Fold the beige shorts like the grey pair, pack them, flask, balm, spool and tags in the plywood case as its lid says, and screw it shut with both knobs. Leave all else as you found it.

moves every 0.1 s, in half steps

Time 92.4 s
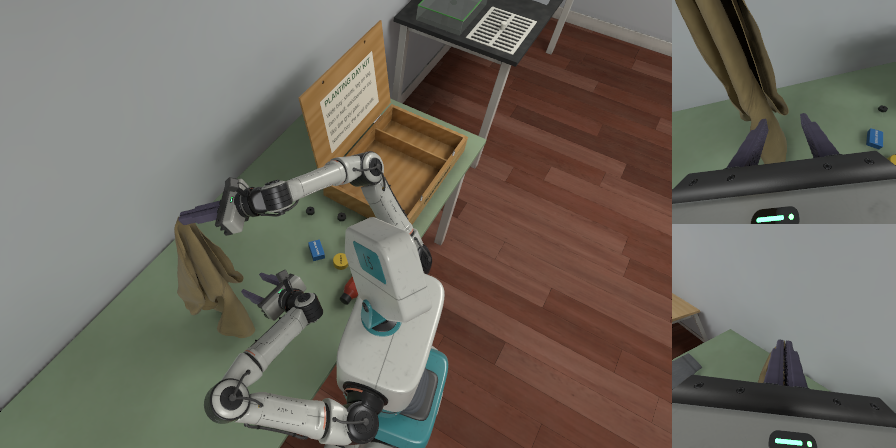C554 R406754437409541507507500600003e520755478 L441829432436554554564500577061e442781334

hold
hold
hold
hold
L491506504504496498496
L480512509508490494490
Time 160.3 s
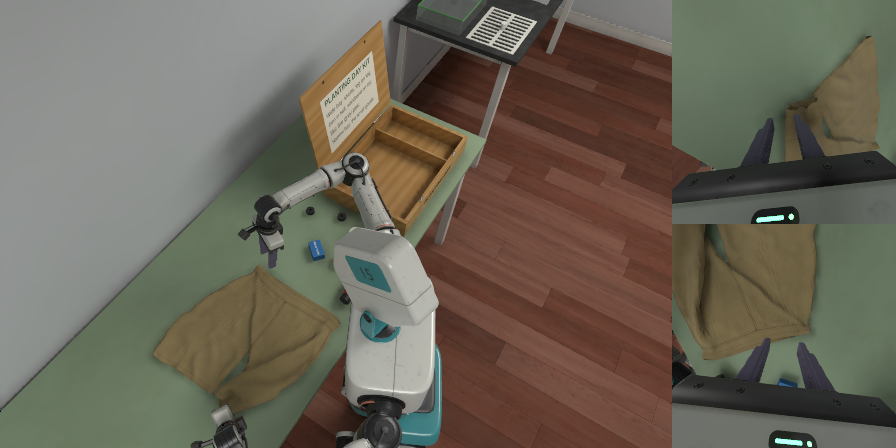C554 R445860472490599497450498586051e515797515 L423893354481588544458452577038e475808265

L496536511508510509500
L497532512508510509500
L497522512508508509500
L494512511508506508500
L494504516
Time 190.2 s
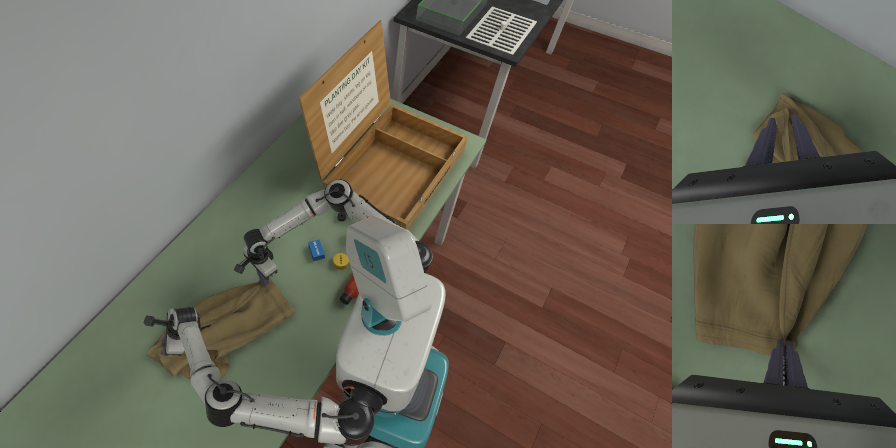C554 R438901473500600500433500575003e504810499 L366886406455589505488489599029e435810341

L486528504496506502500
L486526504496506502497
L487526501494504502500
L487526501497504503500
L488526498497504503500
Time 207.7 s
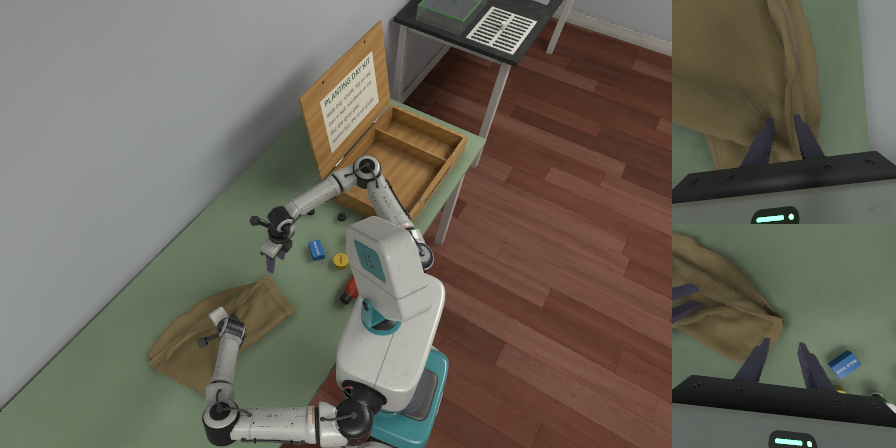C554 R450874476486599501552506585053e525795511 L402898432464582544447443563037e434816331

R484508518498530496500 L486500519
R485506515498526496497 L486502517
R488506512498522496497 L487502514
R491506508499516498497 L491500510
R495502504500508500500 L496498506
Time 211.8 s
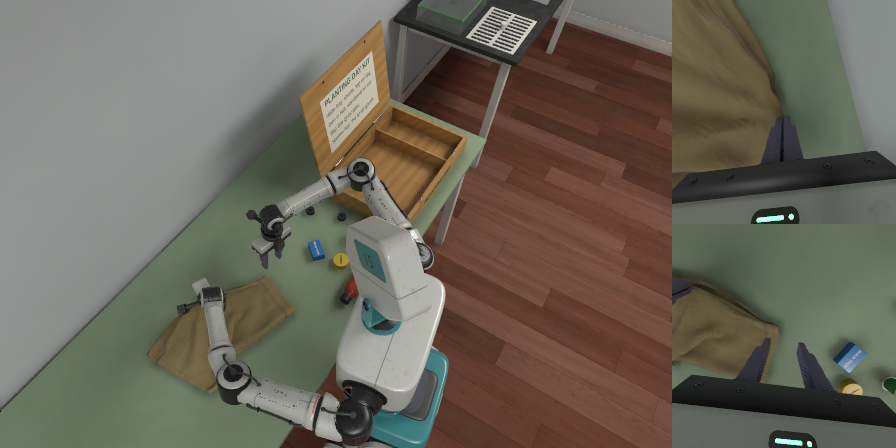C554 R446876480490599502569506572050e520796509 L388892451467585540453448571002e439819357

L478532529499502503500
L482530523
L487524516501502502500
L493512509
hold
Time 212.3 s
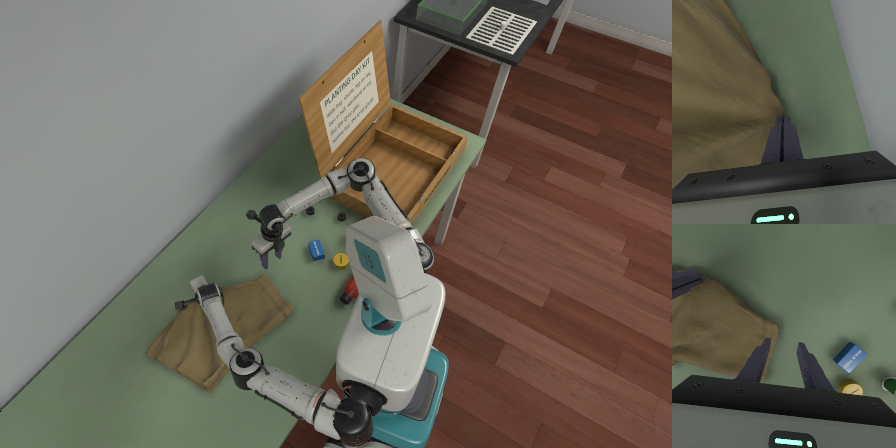C554 R446876480490599502569506572050e520796509 L383899457466585540455448572002e444825368

hold
hold
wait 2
L498500501
hold
hold
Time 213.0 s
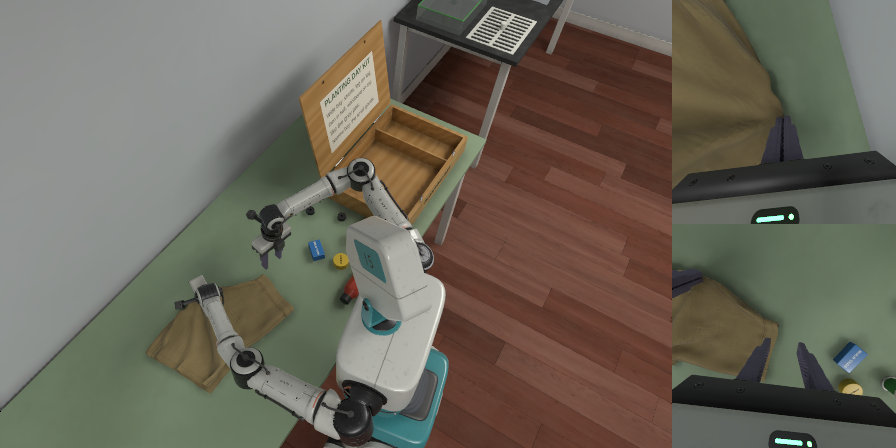C554 R446876480490599502569506572050e520796509 L383899457466585540455448572002e444825368

L501500502
hold
hold
L500500500500500500526
hold
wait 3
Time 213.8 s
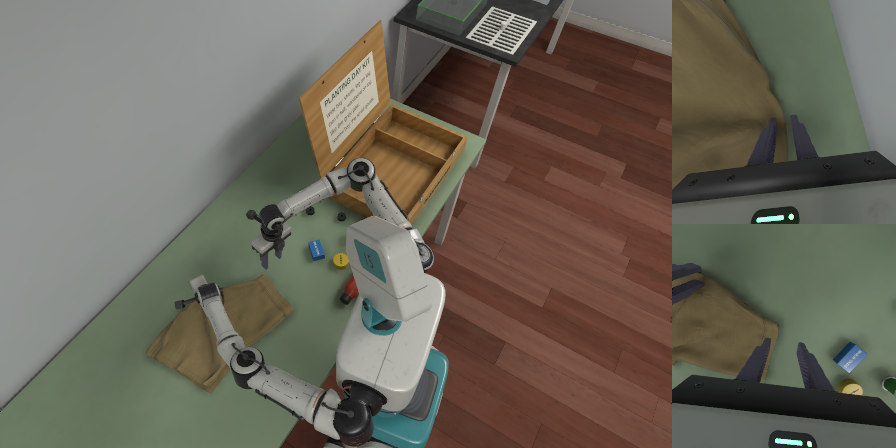C554 R446876480490599502569506572050e520796509 L383899457466585540455448572028e444825368

hold
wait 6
L502492499500500500503
L501482497500500500506
L500472496
L501464497498500501511
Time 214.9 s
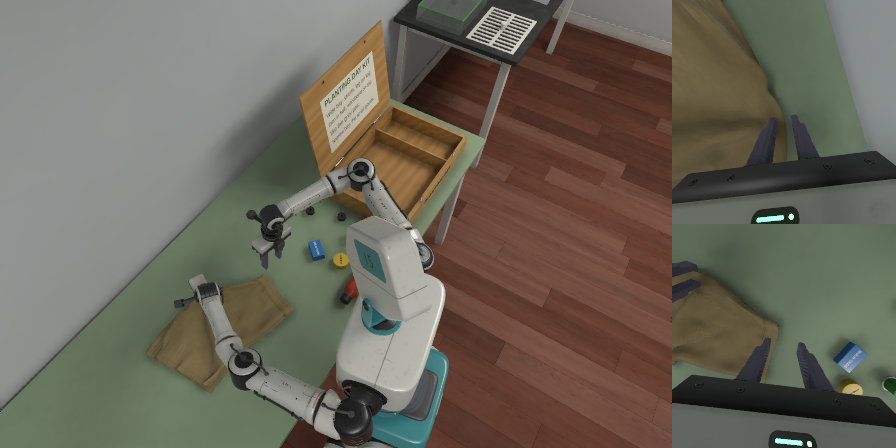C554 R446876480490599502569506572050e520796509 L383896457466585540455448572028e443823366

L503460497
L504460494497502499507
L509460490494512501500
L514460487488522503507
L518462481486528504500
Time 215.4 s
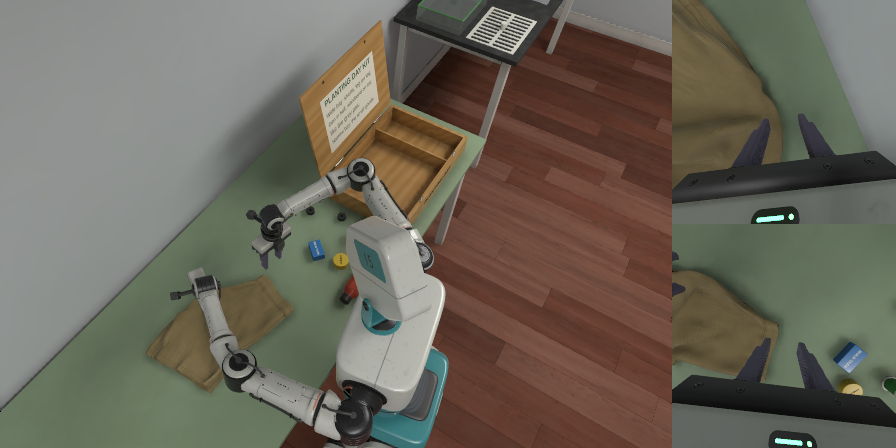C554 R446876480490599502569506572050e520796509 L385885455468587538462451579053e441816363

L525462478485532504507
L535462474485532504500e489464470
L541464469485530506507e488458466
L547464462485530504500
L554466459485532504507
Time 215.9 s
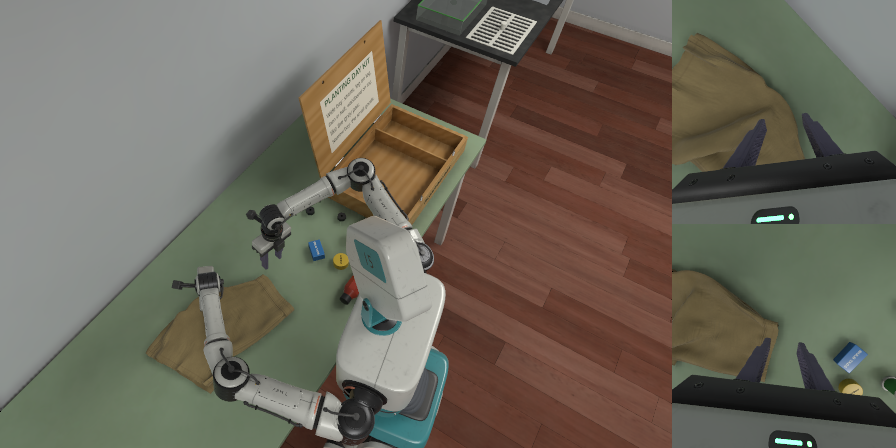C554 R446876480490599502569506572050e520796509 L395874447474590534490463592067e437806353

L562464456485532504500
L566466452485530504507
L571466448484530503500
L577468445484530503506
L577470445485530504500
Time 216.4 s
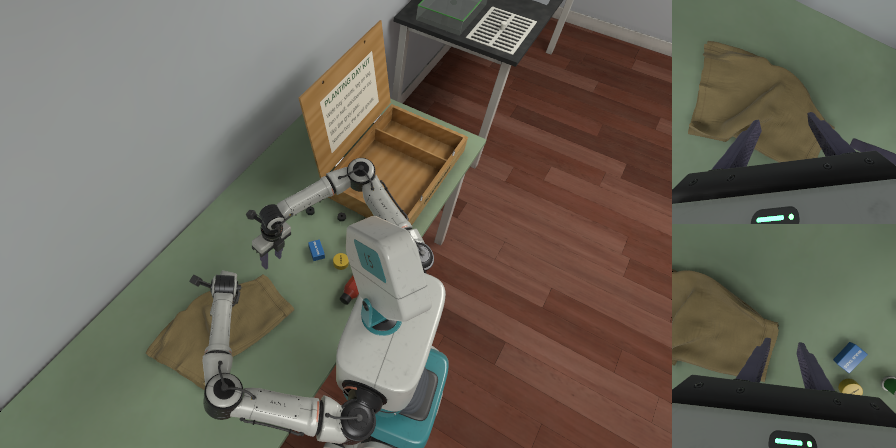C554 R446876480490599502569506572050e520796509 L414865433479594528520477595087e436796340

L573474447486526504503
L560480457487520501500
L544486470491514499500
L524492485496508500500
L508498494
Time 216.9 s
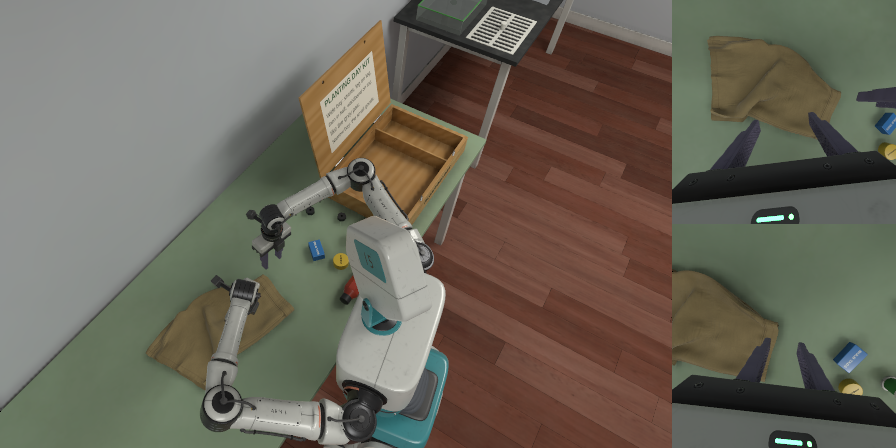C554 R446876480490599502569506572050e520796509 L428860423480595523537486592090e437790333

hold
hold
R497504499 L519508509500504500496
R495508498499502498500 L543516519500508504490
R495514498 L562524528499512507500e504492535
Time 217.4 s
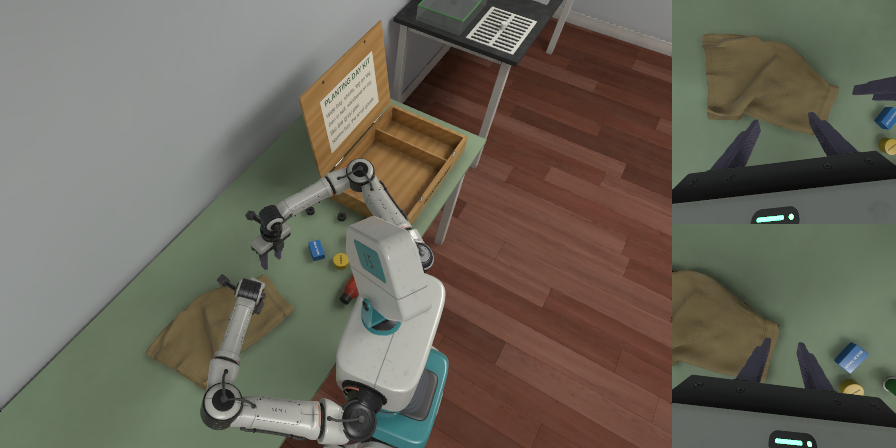C554 R445877479490599502569505572050e519796508 L433861425480595523540487591085e437791335

R495516498500502496500 L575532533499516507487e506492545
R494518496500504496500 L581536537499520509500
R491520495498504496500 L577538537500522511492
R491522495499504498500 L570538537501522508500
R491520495499504498500 L561540535501520508493
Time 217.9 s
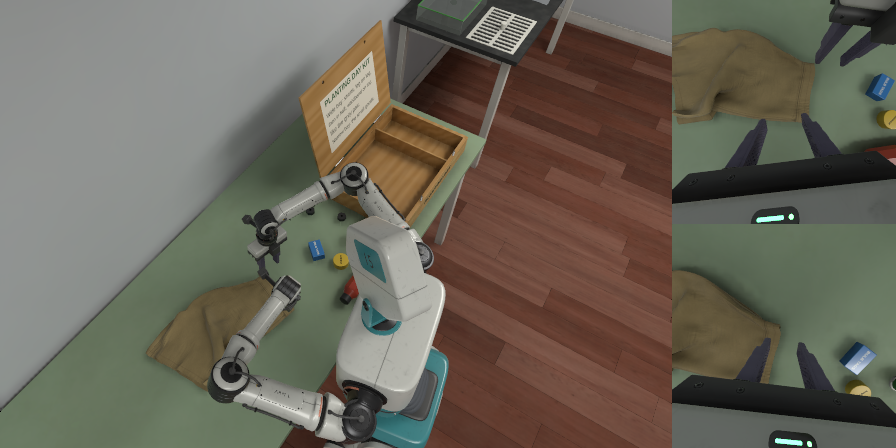C554 R443882478494600502572503569050e515799506 L454871435476593527557491581064e440791350

R491520495498502496500 L546540532499520509500
R491520495498502496500 L536540533499520509497
R491520495498504496500 L523540529501518508500
R492520497499504498503 L514540527501514506500
R491520495501504497500 L509540527500510504500
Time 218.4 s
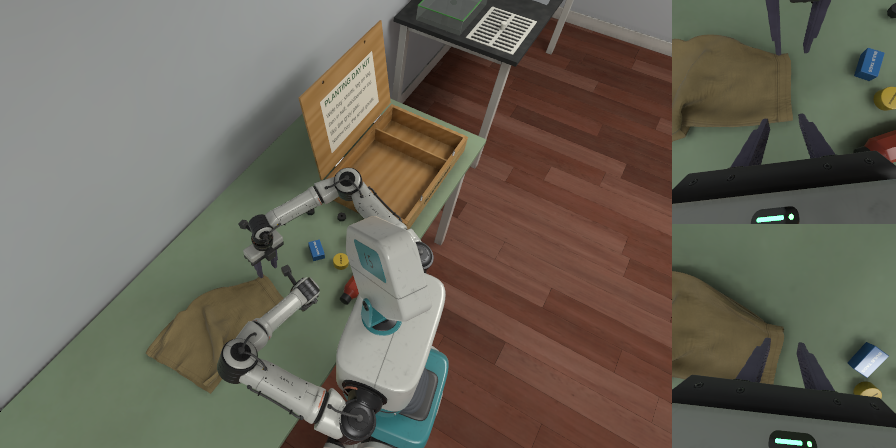C554 R441888477497600501574502567050e511802504 L463883443474591531571497570054e443796362

R492520497500504496500 L505538526500508504500
R492520497 L499536522502506504500
R492518497499502498500 L494534518502506504500e504516515
R494514496499502498500 L492528512500506504500e506510515
R497510497 L491518508
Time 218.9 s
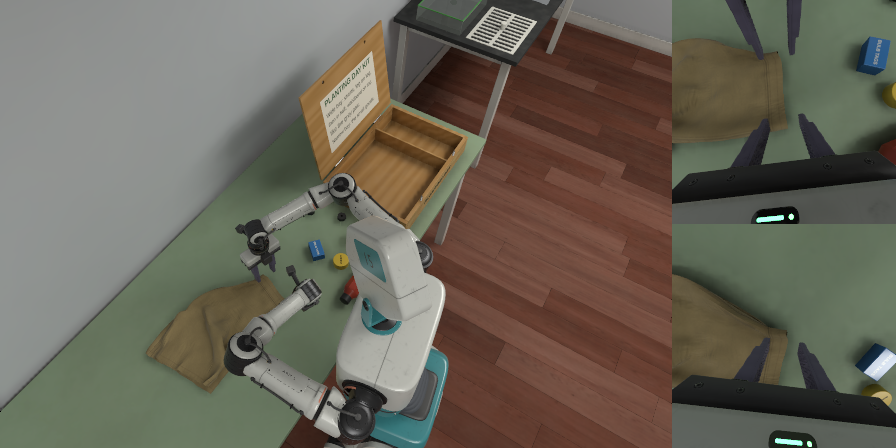C554 R439893476500600500576500565053e507805501 L462892449472590532575500566054e445801369

R497504499 L495510504500502500500
hold
hold
hold
R500506500498502501500 L500504500
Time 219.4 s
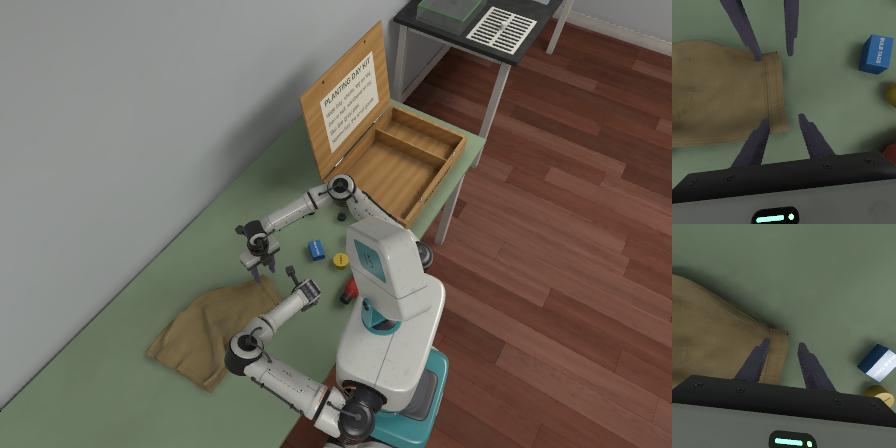C554 R439894476500600500576500565053e506805501 L462894449472590532576500565054e445802369

R500514500496502502500 L498512501499500503500
R500522500495500504500 L498518501496500506500
R501526502496500506500e508506508 L498522501496500506500
R501528502496500506500 L498524501496500506500
R498526501496500506500 L500524500496500506500
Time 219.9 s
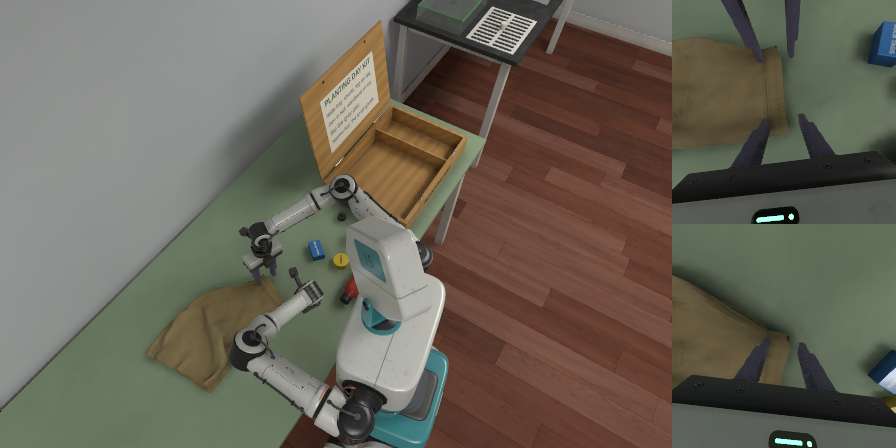C554 R439899476496600497576505564053e508807502 L461899449468590530576505565054e446805372

R499522503495500504500 L498520501498500505500
R500516500 L498514501497500503500
R499508498498500501500 L499506498
hold
L500500500
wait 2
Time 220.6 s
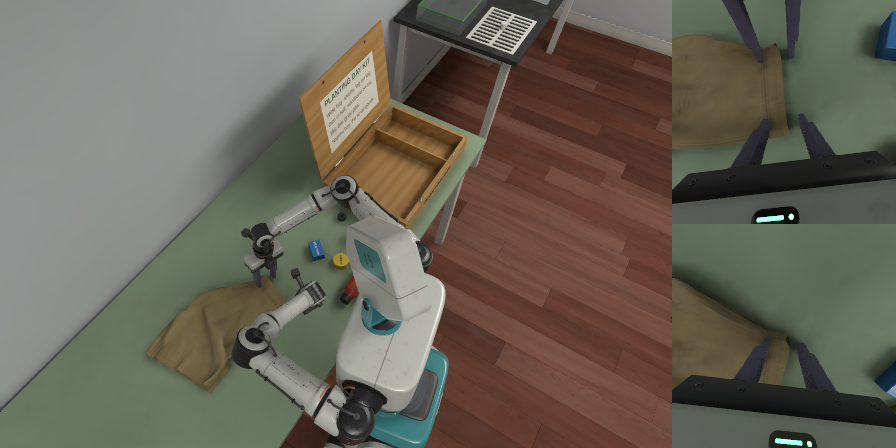C554 R439903476494600494576509564052e509810503 L461902449466590528576509565054e448807375

R500504500 L500502500
R500506500 L498504501
R500506500 L498506501
R500506500500500500489 L498504501500500500487
hold
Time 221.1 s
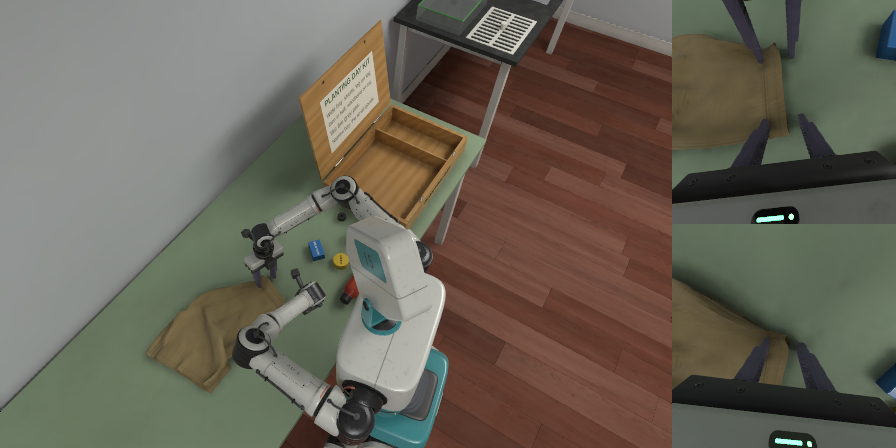C554 R438904476494600494576509564052e509810503 L461902449466590528576509565054e448807375

hold
R500504500500500500500
hold
L501504502
R503506501499500498490 L501504502500500500490
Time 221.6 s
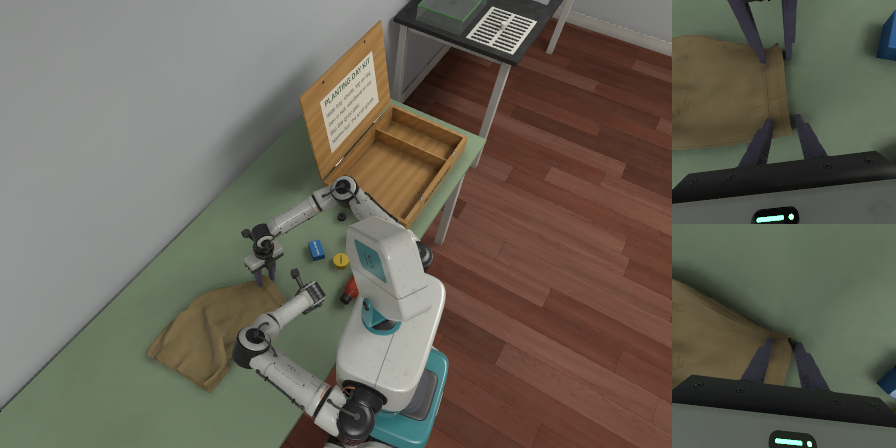C554 R438904476493600494576509564042e509810503 L460902450465590528576509565041e448807375

hold
R503508503502500499490 L503504501501500497490
hold
R503508503501500497496 L503506501499502498497
L501508502
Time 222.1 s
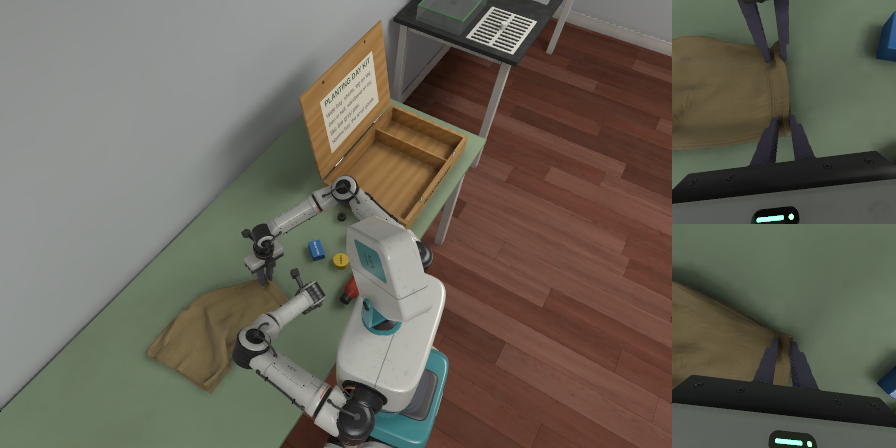C554 R438903476493600494576509564022e509810504 L460902450465590528576509565021e448807375

hold
R503510501 L502506499
R503510501499500498490 L502506499500500500490
hold
R504510505501500497496 L503508501501500497497
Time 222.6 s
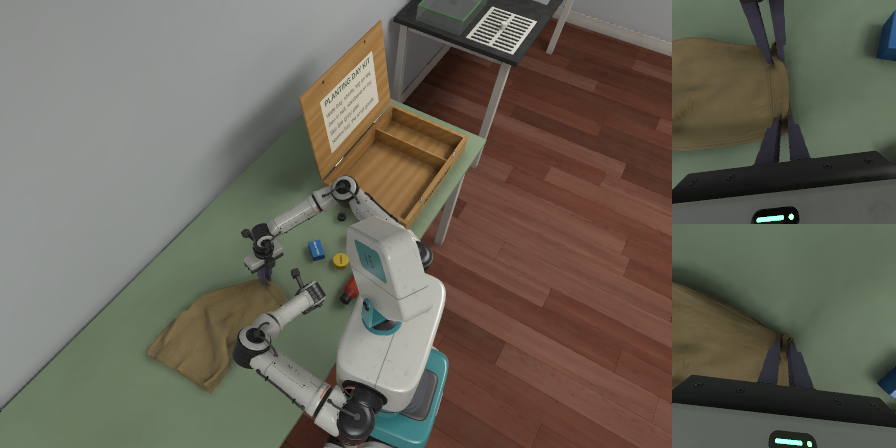C554 R438903475493600493576510564013e509810503 L460902450465589528576510565013e448807375

hold
R503512503501502497494 L502506499499500498494
R503510503501502497494 L503506501499500498494
R504510505501500497494 L502508499499500498495
R503512503501500497494 L502508499499500498495
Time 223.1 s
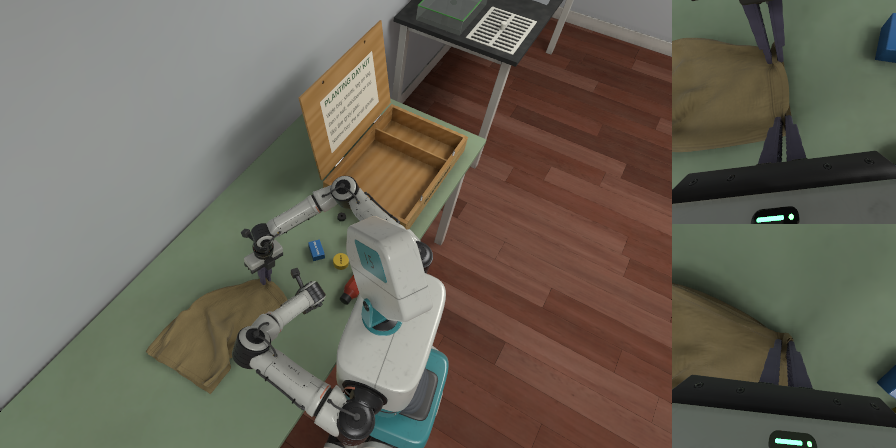C554 R438903476493600494576509564011e509810503 L460902450465589529576509565007e448807375

R503512503502500499494
hold
R504512505499500498500
hold
hold
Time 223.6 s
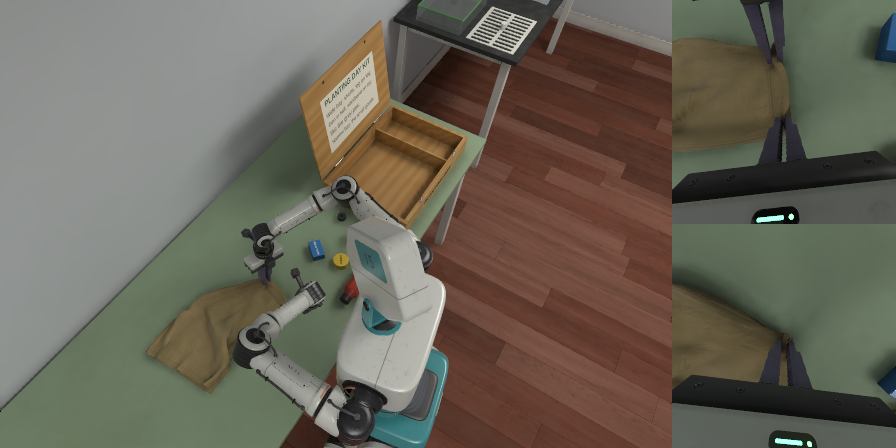C554 R438903475492599493576510564011e509810504 L460902450465589529576509565007e448807375

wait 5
R504506505 L501506497
R504500505503500497500 L501500497
R503492503 L502494499498500496500
R503484503 L503486501
R502476506503496497500 L502478506500498496490
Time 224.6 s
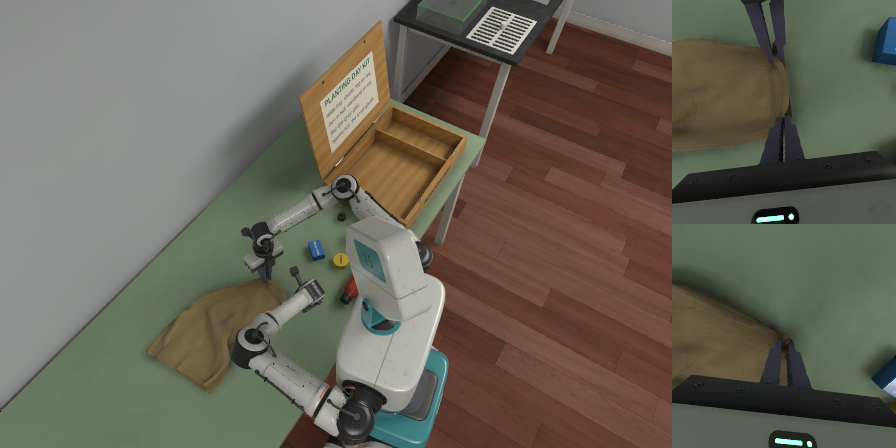C554 R439901476494600494576508564010e510809504 L461900450466590528576508565004e447806374

R499470507506494493500 L504474509504494494500
R498468510508492492500 L504472514506492493500
R498470512508492492500 L505474517506492493500
R498476512505494496500 L505478517506494493500
R499482507503496497500 L504484514505496496500
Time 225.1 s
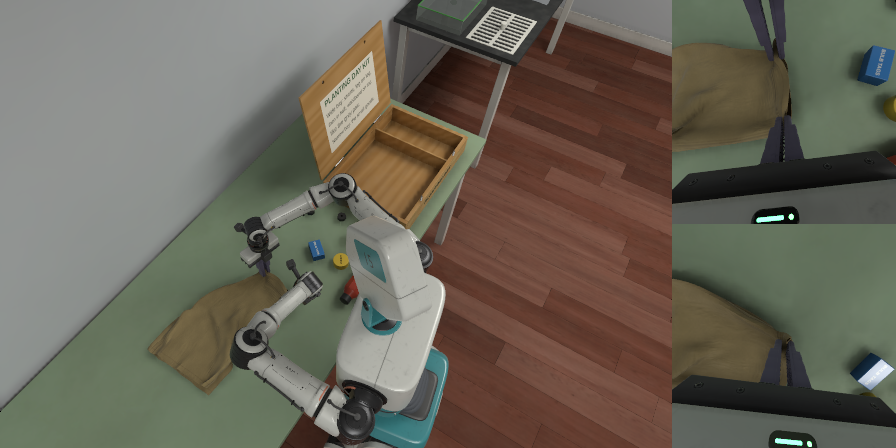C554 R438893479500600500572500570010e507805501 L462892454470591530572500570003e447804373

R499490503 L501490508
hold
hold
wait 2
R501500506500498500500 L503500507504498498500
R498500512500496500500 L504500515507496495500
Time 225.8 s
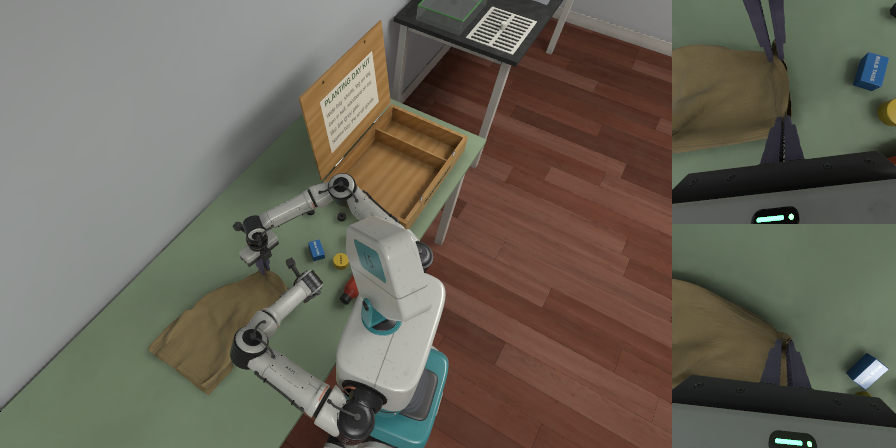C554 R438892480501600501571499571010e507804501 L462892455470590531571499571003e447804373

R498500516500494500500 L506500524508496492500
R499500518500492500500 L506500530510496493500
R501500522500490500500 L510500533514494492500
R499498524501490502500 L509498535515494489500
R498498525501490502500 L509500535515494489500
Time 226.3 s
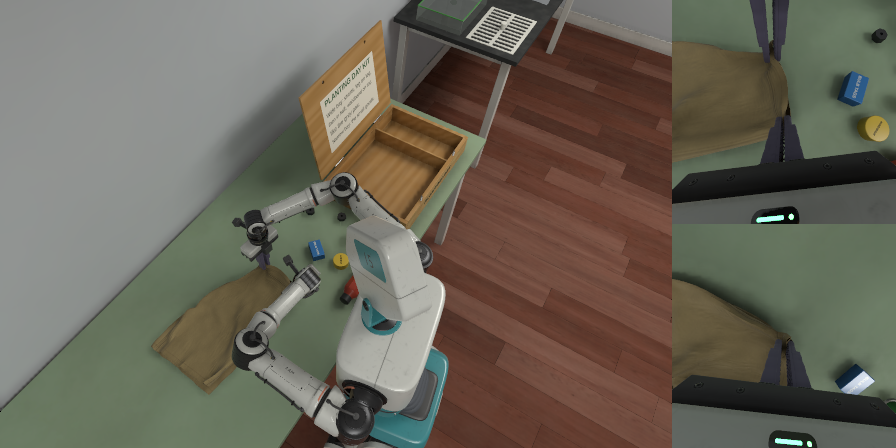C554 R438892485500600501565499576010e508805502 L464891463476589539567486573003e447808374

R498500525500490500500 L508500538515494489500
R499500522500490500500 L509498537515494489500e502512506
R499500522500490500500 L509498537516494491500
R499500522500490500500 L511500535514494492500
R500502520500492500500 L509500531511494491500
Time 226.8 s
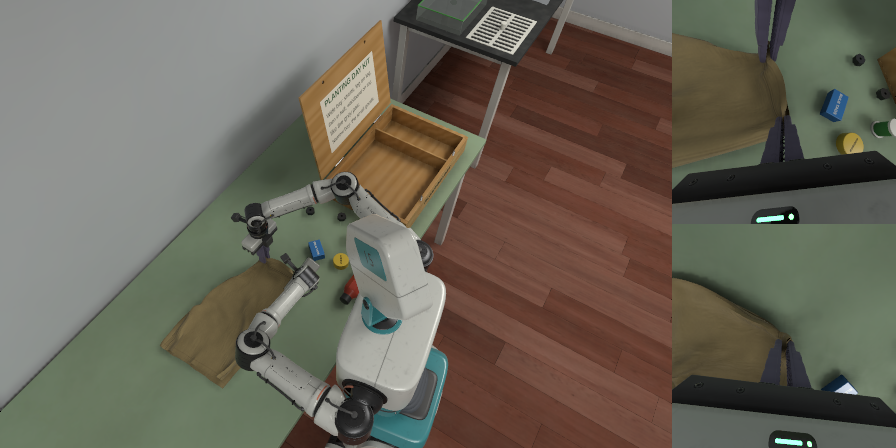C554 R437892492500600500556500583010e509805503 L467891474481584550559469574003e448812375

R498498516501494502500 L507498525510496493500
R498498512501494502500 L505498517509498496500
R501498506 L504500509
R501500502
L500500500
hold
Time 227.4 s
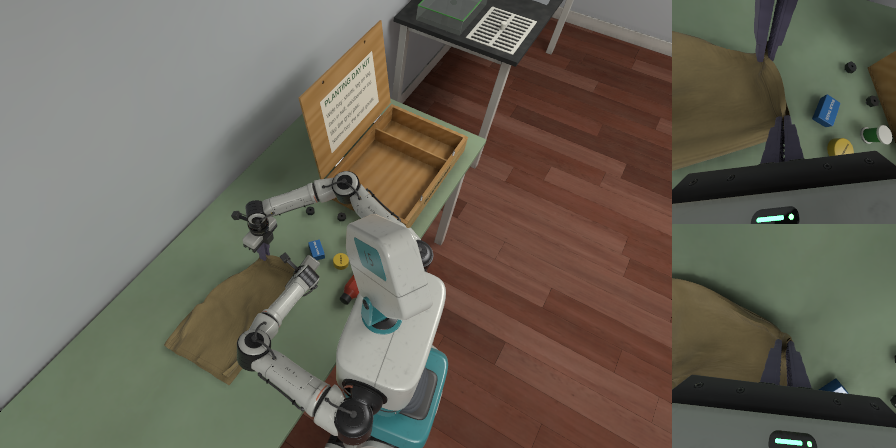C554 R437891494500600501554500584010e510805504 L468891478483582554557464573003e448815376

R499498498 L499498498
R495488493 L497488493
R492474486499500503500 L492474486500498500500
R489460479500500504500 L486462478498498501500
R486452471501500506500 L484452472
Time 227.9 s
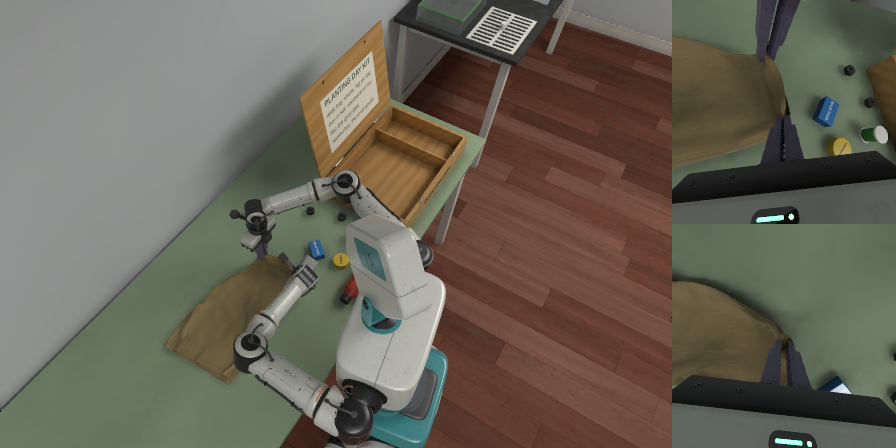C554 R436886491498600500554501584010e510803503 L466886475482582554557464574003e446812373

R481448465501500508500 L481446467499500503500
R477448462501500506500 L477446462499498503500
R476448460501500506500 L478450459499498503500
R476452458501500508500 L476452458e484462459
R476456458501500508500 L475458456496500502500
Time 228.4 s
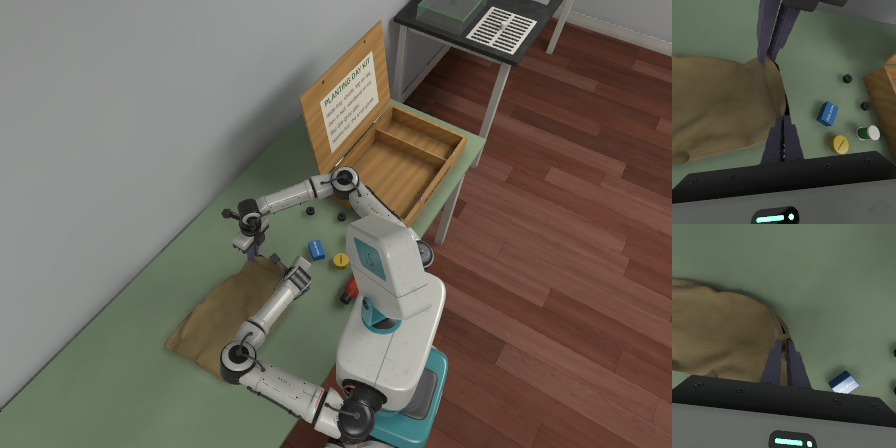C554 R430873482491600501554503584010e508796500 L461873465480582553557466575003e441802362

R475462456501500508500 L475462456497500503500
R474468455500500511500 L473466457499498503500
R473470453499500513500 L472470455
R471470454497500514500 L471472452
R470474450496500517500 L472474449
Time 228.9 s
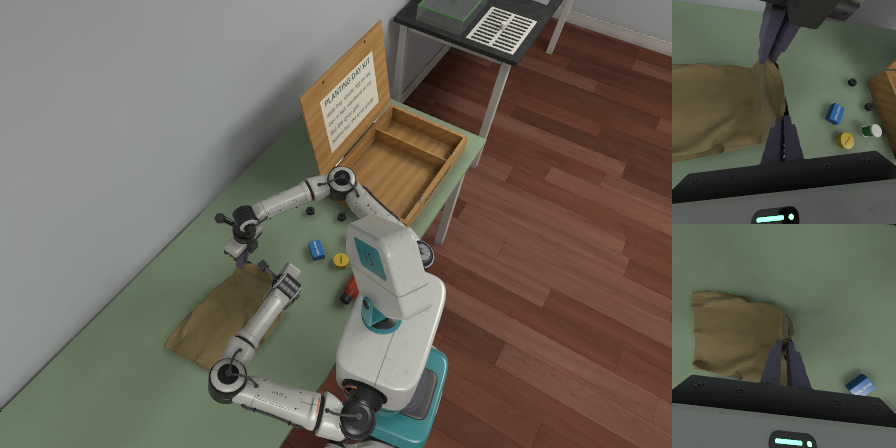C554 R422863468480598502553510584010e505792496 L452862451478583552557468575003e437796348

R468476446496500517500 L469476448e494482440
R466476447498500516500 L468478446
R466478445498498516500e487484480 L467480444
R466482445497498519500 L467482444
R467488444497500519500 L467488444
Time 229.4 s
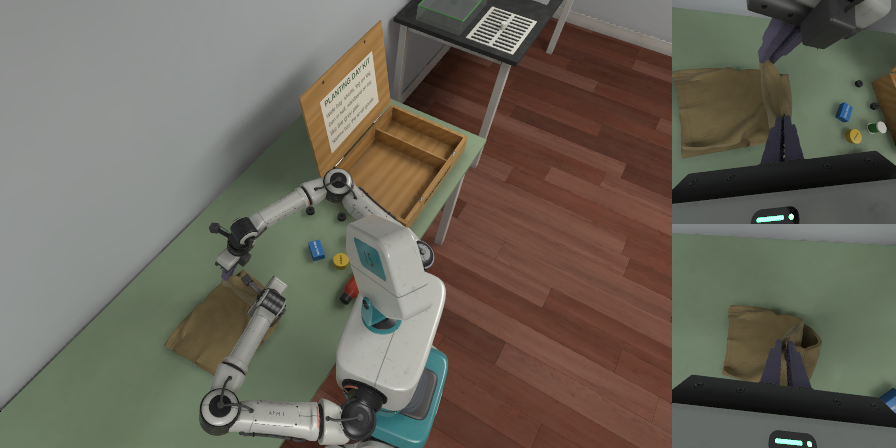C554 R413857453464593499550520584010e502789492 L443856436478582552557468575003e436793329

R467492444498500516500 L468494446
R465498443497498514500 L467500444497500499500
R465504443497496512500 L467506444
R466512445496494511500 L467512444497500499500e511506445
R467518444496494511500 L467518444
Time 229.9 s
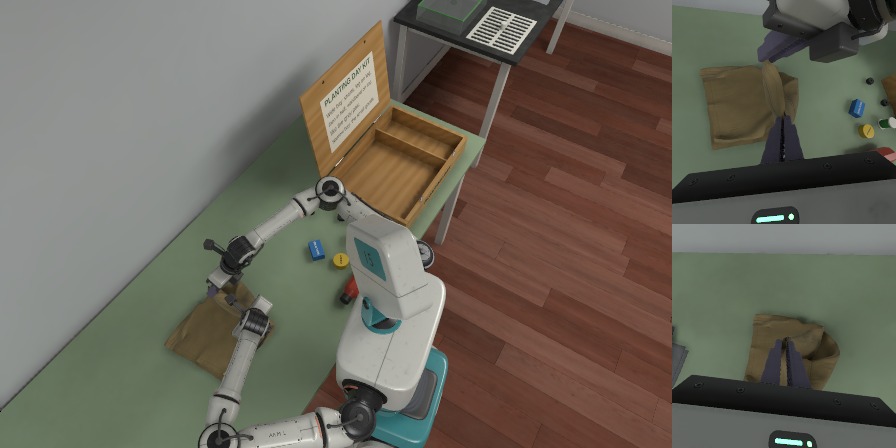C554 R403857437453588496545528585010e495790485 L434857421479583551557468576003e438796312

R467524443496494511500 L467524443497500499500
R465530443496494511500 L467530443496500500500
R465534443496494511500 L465536443496498500500
R467540443495494509500 L467540443497498499500
R468542446495496509500 L468542446497500499500
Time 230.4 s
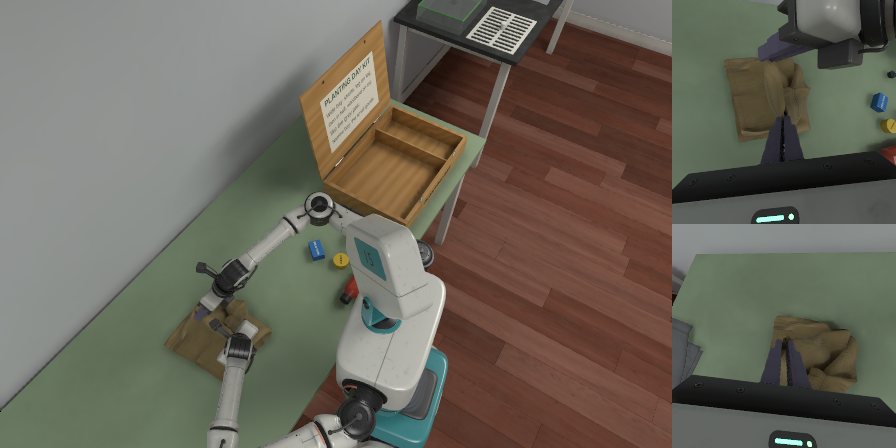C554 R394866421446583489537535586010e488798475 L425866405479585549557470577003e442802297

R470540450498496510500 L470542450
R475534461497496508500 L476536460e516510471
R483526470498496505500 L483526470
R492514486 L490512487
L498506496
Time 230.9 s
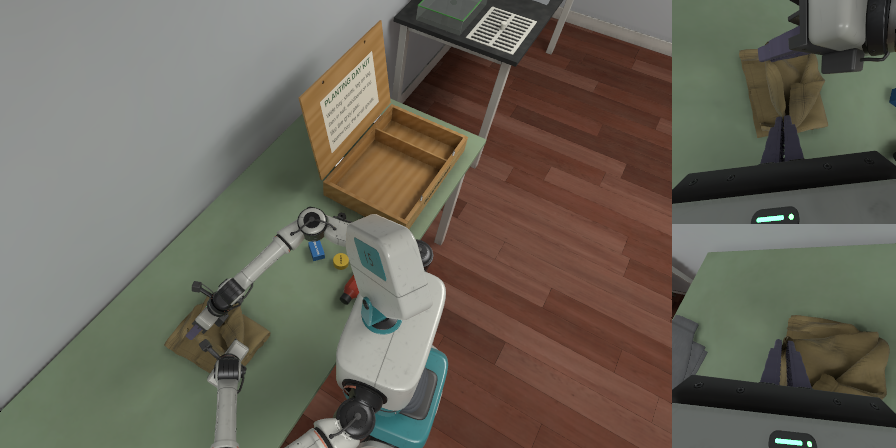C554 R388874411442580486532539586010e484804468 L419874395479585548557470577003e446805289

L500500500
hold
hold
hold
hold
L500498500
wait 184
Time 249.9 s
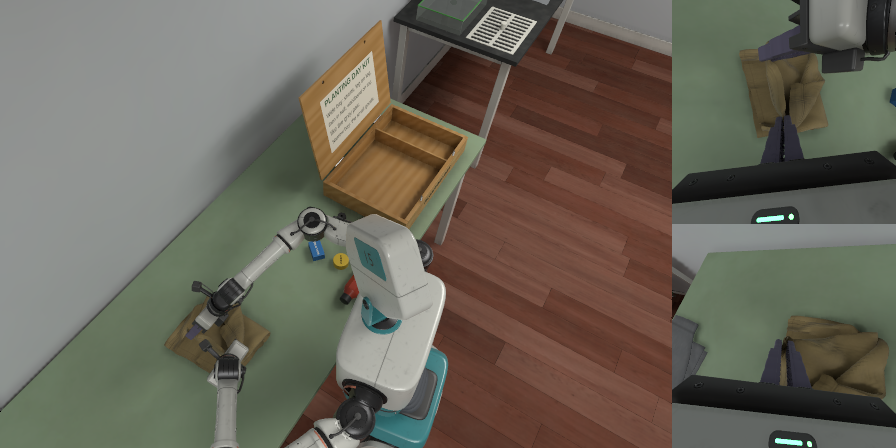C554 R388874412442580486532539586010e484804468 L419874395479585548557470577003e446805289

R493510490499500503500 L494510492499500498500
R486522478 L487524480
R481534467500502504500 L482536468502502495500
R477540462499502507500e485524454 L478544464502502495500
R476546465499500507500 L478548464502502495500
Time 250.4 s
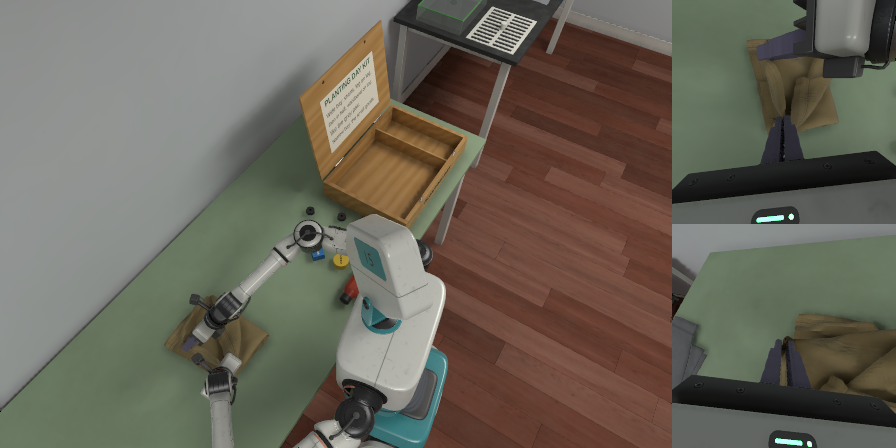C554 R384881405439578486532540586010e482809460 L415881389483586549557468576003e449809286

R478546468499500507500 L480550467502502495500
R482546473499500507500 L481550471502502495500
R483544477499500507500 L483548475500502496500
R486540482 L485542480500500496500
R487536486500500504500 L490538487500500496500
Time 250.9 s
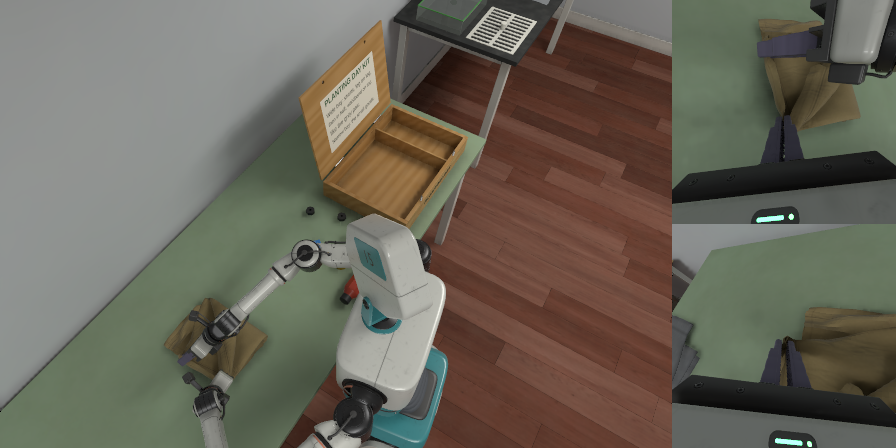C554 R379894398435575485530543585010e480819450 L410895382488586550556464575003e450814283

R492528491500500504500 L494530492501500497500
R496520495499500503500 L495520493501500497500
R498510496499500503500 L497510497
hold
hold
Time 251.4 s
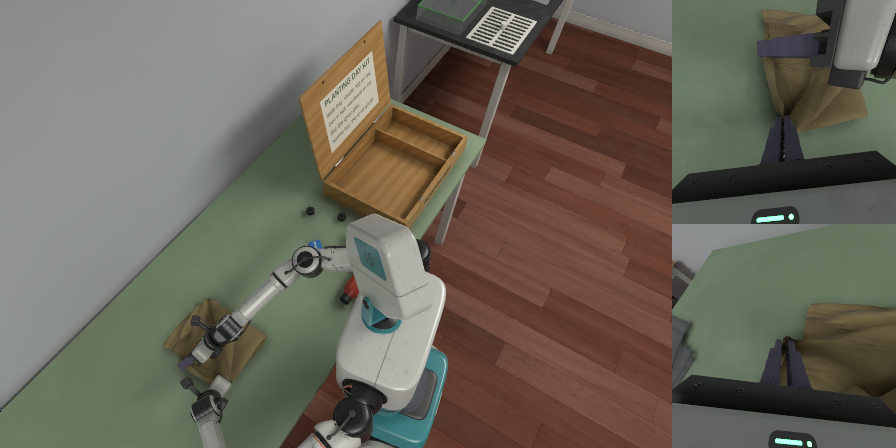C554 R378898396433573485528544585010e481823447 L409899380489585551555463574003e450816284

hold
hold
hold
L500502500
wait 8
R500500500500500500520 L500500500500502500527
hold
hold
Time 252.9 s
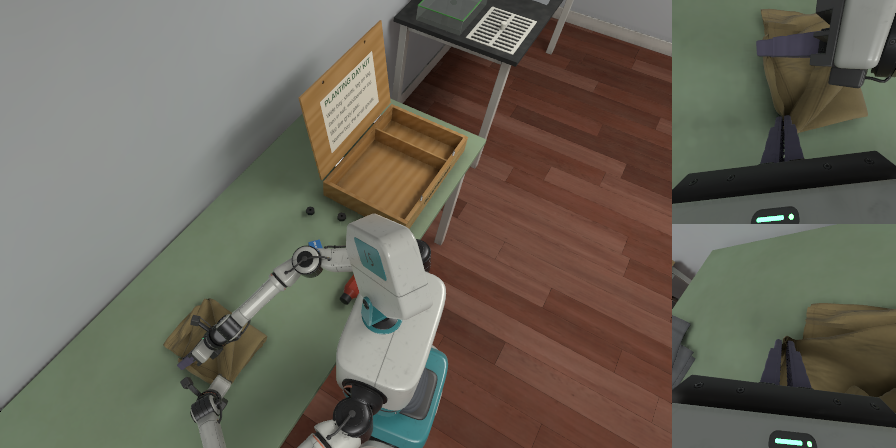C554 R378898397433573485529544585018e481823447 L409900380490585551556462574005e450816284

hold
hold
L500500500
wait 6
R500494500 L499494498
R500488500 L498486496
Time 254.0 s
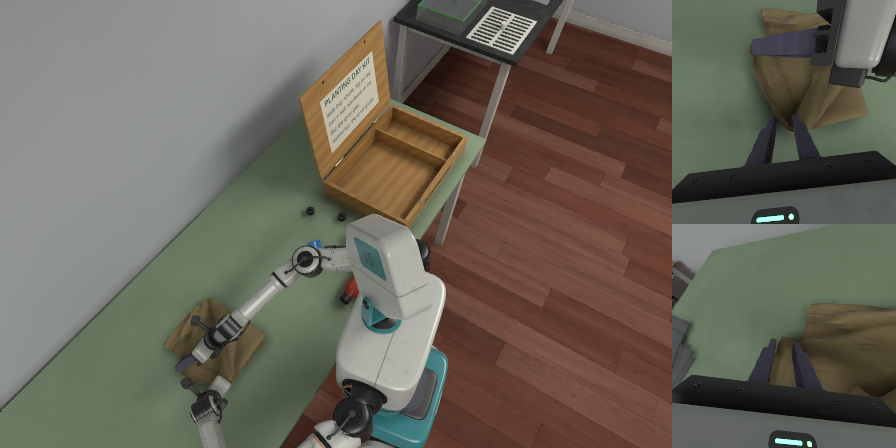C554 R378898396433573485528544585030e481823448 L409900380490585551556463574030e450816284

R500480500 L498478494
R504476498499500498500 L498472494
R506470498 L497468493500498500500
R506466498 L497468493
R506464499 L497468493
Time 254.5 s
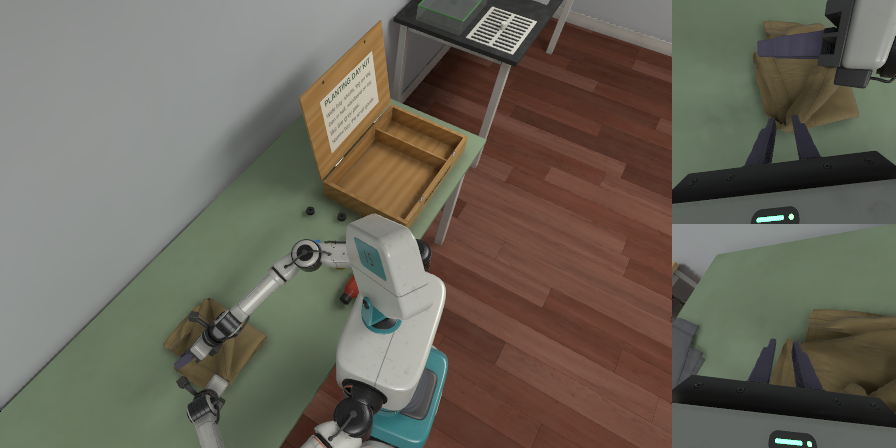C554 R379890396434573485529544585030e480818450 L408892378489585551555463574030e452813281

R509462501501500497500 L497466493
R522458515502502490500 L497464493497500499500
R533452531504504485500 L496462491
R545448550506504484500e513442551 L497462493496500500500e501484497
R556450561506504484500e517440560 L497466493e501480502
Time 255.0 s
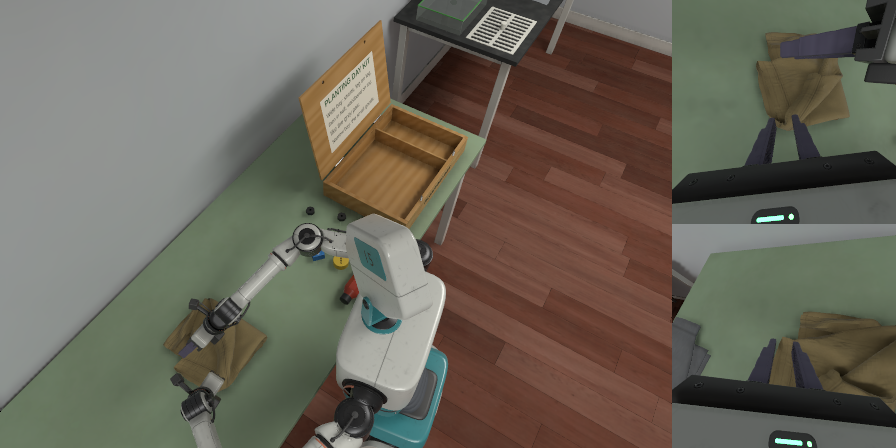C554 R386878403440579488534538586030e482806459 L407881376489586549555464575030e453810280

R558462569506504482500e522452562 L496472495496500500500e498486505
R554476570504504483500e523466558 L497478497495500498500
R546490567504504483500 L496486502
R540498563504504483500 L495492504
R539502561504502483500 L495496504499502498500
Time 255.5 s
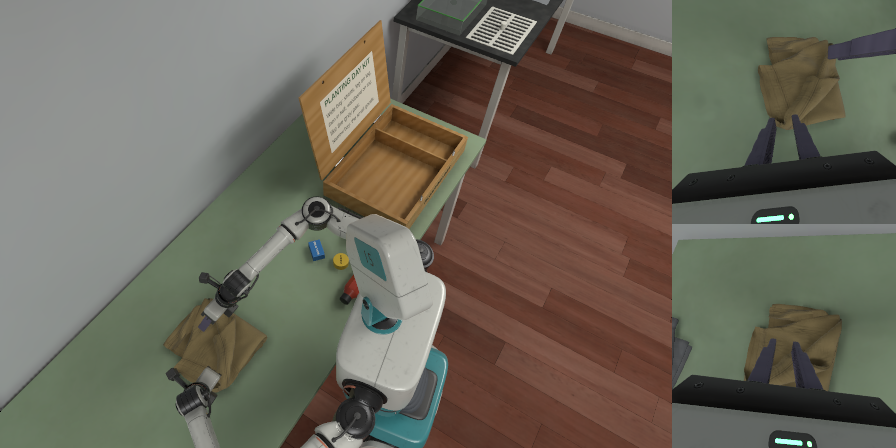C554 R399872420451587494542530586030e488797474 L407876375490588547555466576030e452808281

R539502561503502486500 L496496506
R537502565503502486500 L496496511497500499500
R537502565503502486500 L495496513497500497500
R538502564503502486500 L494496516
R537500565504502485500 L493498518499500498500
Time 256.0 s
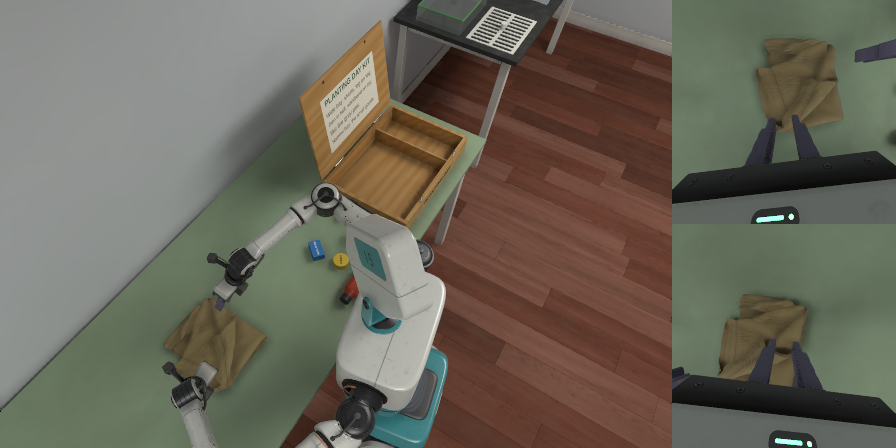C554 R411872439464593497548521585030e494796486 L405875378493589545555466576030e449807285

R536500563504502483500 L493498520499500498500
R535502566502502484500 L492498521499500498500
R534502568503502486500 L493498525499500498500
R533500566503502486500e520492522 L494498527497500499500
R529500564503502486500 L494500527497500499500
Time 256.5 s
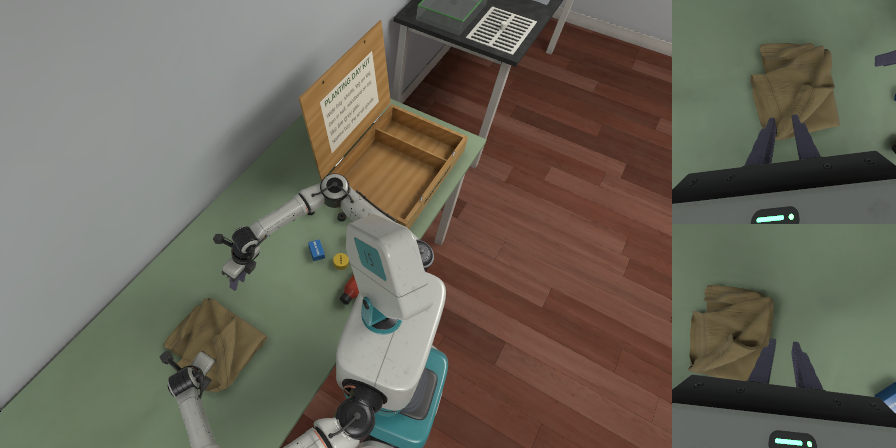C554 R420872457478597500551512585030e501795493 L403874385494590544554466577030e445806291

R525500559503502488500 L491500525
R521500548502502490500 L494500522
R515500535503502492500 L496500517499500498500
R508500518
hold
